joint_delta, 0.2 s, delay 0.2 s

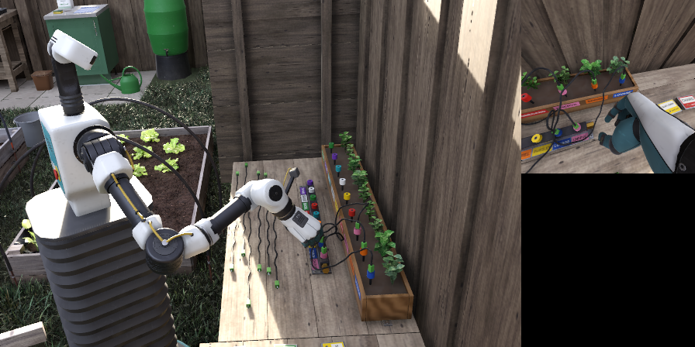R joints 5 58 106 38 -74 91, 485 -495 177, 35 37 -86, 42 -88 -21, 11, tips 15 28 124, 15 65 125, 7 43 74, -10 40 66, -21 39 59. Torso joints 420. Base. Camera -248 -1540 1066, 43 77 -47, 86 -51 -6

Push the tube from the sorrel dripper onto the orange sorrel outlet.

R504494505494491500501t500500500i500500500m500500500r500500500l500500500 B511520492
